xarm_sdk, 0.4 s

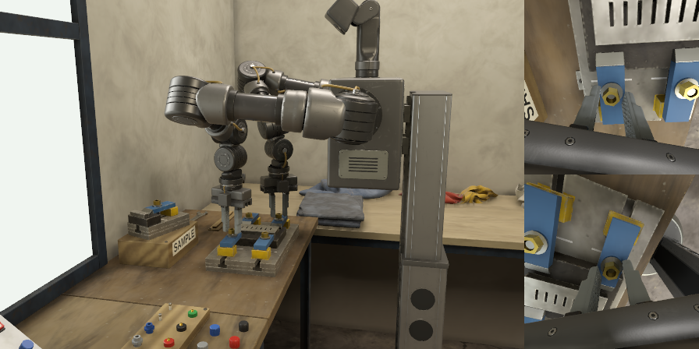R 317 -100 101, 0 0 -100, -85 -53 0, 30. L 417 81 100, 1 0 -100, -96 28 -1, 30. Base. Camera -6 1362 542, 24 -95 -21, -97 -25 -1
right.set_servo_cartesian([317.3, -99.7, 101.2, -179.9, 0.0, -57.8])
right.set_gripper_position(231)
left.set_servo_cartesian([417.5, 80.8, 100.4, -179.4, 0.0, -106.3])
left.set_gripper_position(231)
base.move(0.0, 0.0, 0.0)

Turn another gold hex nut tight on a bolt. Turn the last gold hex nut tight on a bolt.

right.set_servo_cartesian([317.5, -99.4, 101.1, -179.9, 0.0, -28.5])
right.set_gripper_position(0)
left.set_servo_cartesian([416.8, 81.2, 99.8, -179.7, -0.2, -77.1])
left.set_gripper_position(0)
